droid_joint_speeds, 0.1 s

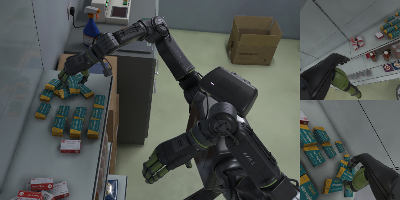R joints 143 42 -115 88 93 -76 33, 539 -257 1314, 12 -22 -97, 99 10 10, 47, tips 15 16 124, 24 78 125, 6 77 126, -10 41 65, -21 38 59. L joints -1 138 55 82 125 -100 31, 328 273 1470, 0 0 -100, -100 0 0, 96, tips 15 12 123, 21 -106 124, 4 -106 125, -13 -107 122, -28 -104 102. Torso joints 460. Base. Camera 559 797 2302, -21 -67 -72, -97 22 8

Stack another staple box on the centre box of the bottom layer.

[-0.01, 0.06, 0.00, 0.03, -0.01, 0.03, -0.05, 0.51, 0.000, 0.000, 0.000, 0.000, 0.000, 0.000, 0.000, 0.000, 0.000, 0.000, -0.011, 0.009, 0.000, 0.000, 0.000, 0.00, 0.00, 0.00, 0.00, 0.00, 0.00, 0.00, 0.00, 0.000, 0.000, 0.000, 0.000, 0.000, 0.000, 0.000, 0.000, 0.000, 0.000, 0.000, 0.000, 0.000, 0.000, 0.000, 0.000, 0.000, 0.000, 0.00]
